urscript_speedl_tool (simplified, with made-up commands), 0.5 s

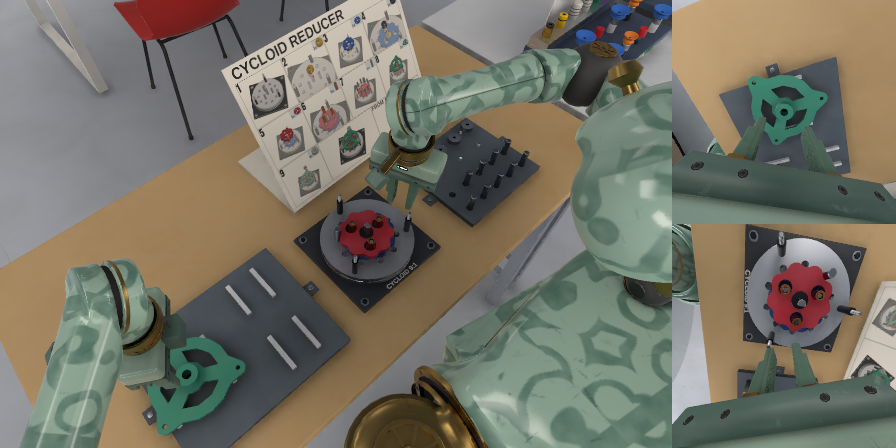R 101 644 484, -1 100 1, -89 -1 45, 23. L -246 638 198, -1 100 0, -20 -1 98, 50. Base. Camera 754, -2 83 56, 100 2 0

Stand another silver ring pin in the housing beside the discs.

right: speedl(in_tool([-0.161, -0.170, 0.026, 0.00, 0.00, -0.07]), a=5)
right: rq_move(202)
left: speedl(in_tool([0.000, 0.000, 0.000, 0.00, 0.00, 0.00]), a=5)
left: rq_move(139)
set_base([0.000, 0.000, 0.000])
